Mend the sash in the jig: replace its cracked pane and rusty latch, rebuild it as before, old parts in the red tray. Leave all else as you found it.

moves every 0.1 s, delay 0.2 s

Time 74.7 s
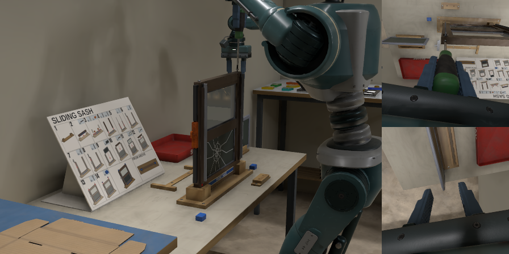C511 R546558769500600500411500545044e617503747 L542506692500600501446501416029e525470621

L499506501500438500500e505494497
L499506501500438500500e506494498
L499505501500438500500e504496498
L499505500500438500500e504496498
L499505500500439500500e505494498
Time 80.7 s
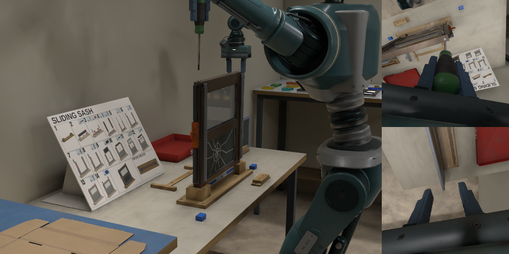C511 R546558769500600500411500545044e617503747 L507500627500600500416500446029e500471557

L501512500
L501509500
L500505500
hold
hold
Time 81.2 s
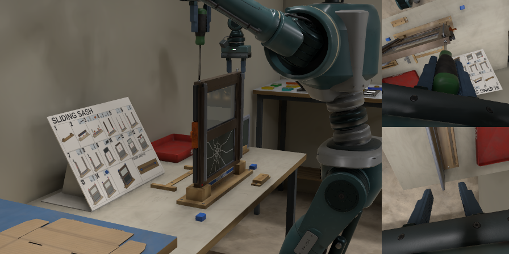C511 R546557769500600500411500545044e617503747 L508507627500600500416500446029e499474556

L499505501500476499500e504494497
L499505501501452500500e508488495
L499505501501440500500e509487495
L499505501500439500500e509488496
L499504501500439500500e510487497
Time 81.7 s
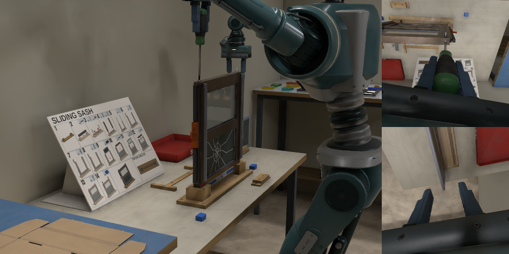C511 R546558769500600500411500545044e617503747 L508507627500600500446500416029e500472555

L499503501500438500500e511486497
L499503500500438500500
L498503500500439500500e512487497
L498503500500439500500
L498503500500439501500e514485498
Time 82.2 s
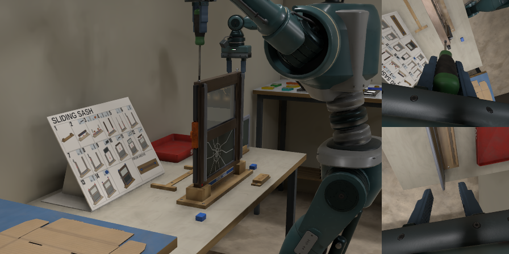C511 R546558769500600500411500545044e617503747 L508507628500600500541500409029e506465554

L498503500500439501500
L499503499500439500500
L499503499500439500500
L499503499500439500500e504496500
L499503499500438500500e500500500
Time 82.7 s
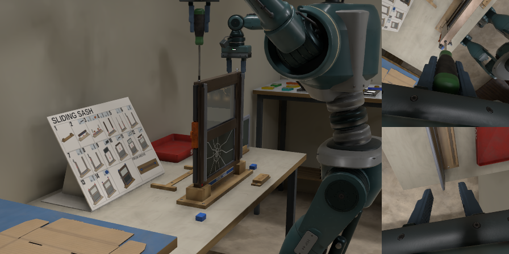C511 R546558769500600500411500545044e617503747 L507508628501600501600499505029e512458553

L499503499500438500500e498501500
L499503499500439500500e499501500
L499503499500439500500e498502500
L499503499500439500500e499501500
L500503499500439500500e501499501
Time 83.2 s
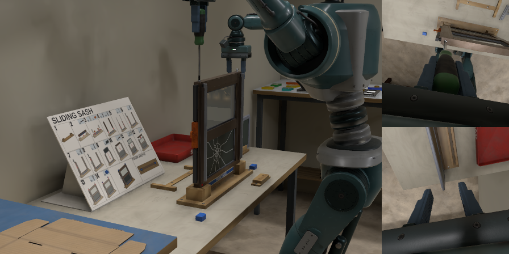C511 R546558769500600500411500545044e617503747 L507507627500600501541499591029e514457552

L500503500500439500500e501500501
L500503500500443500500e500500501
L500503500500463500500
L500503500500485500500
hold
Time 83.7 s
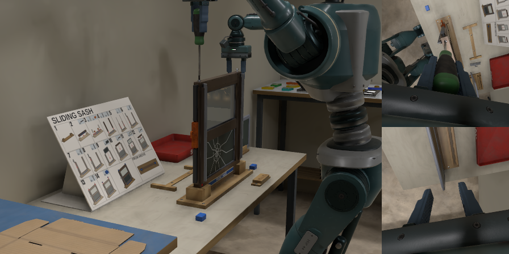C511 R546557769500600500411500545044e617503747 L507507627500600500442500582029e514456552

L499503500
L499502500
L499498500
L499493500500504500500
L500493500500524500500
L500496500499546500500
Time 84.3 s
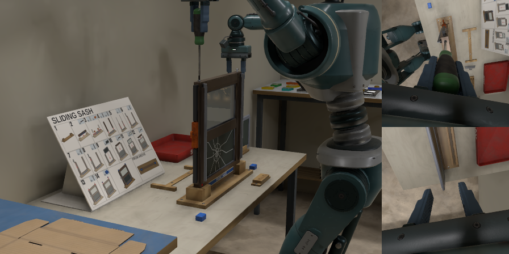C511 R546558769500600500411500545044e617503747 L507507627501600500438500578029e514456552

L499499500499558500500e485515502
L499500501500560500500
L500500501500560499500e487514503
L500500501499561499500
L500500501500561500500
